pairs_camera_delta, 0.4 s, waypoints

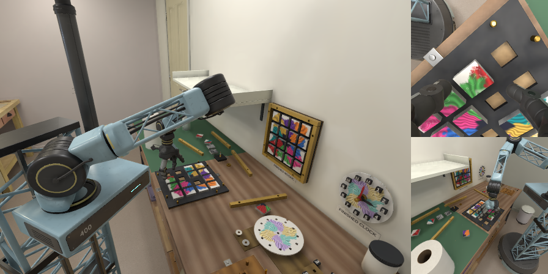R -207 196 1222, -1 91 42, 33 -39 86, 78, tips 0 -52 176, 30 113 166, 0 49 178, -30 118 162. Base. Camera 1734, 1 -91 -42

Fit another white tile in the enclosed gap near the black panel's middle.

position x=-26 y=-73 z=+135 rotation rx=+0.6 ry=-25.7 rz=-11.5 grip=+1 thumb thumb_x=+0 thumb_y=-1 thumb_z=+0 index index_x=+0 index_y=+11 index_z=-10 middle middle_x=+0 middle_y=+0 middle_z=+0 ring ring_x=+0 ring_y=+6 ring_z=-5 | base forward=+0 left=+0 turn_left=+0.0
